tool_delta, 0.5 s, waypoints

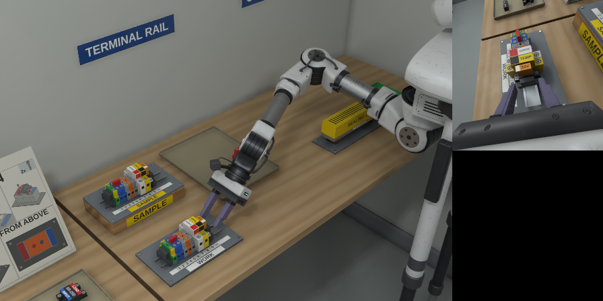R -45 1055 1189, -52 71 -47, -67 0 74, 44. Base. Camera 1975, 0 57 82, 100 0 0

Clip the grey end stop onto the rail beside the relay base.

R533500419500514500566 B500500500
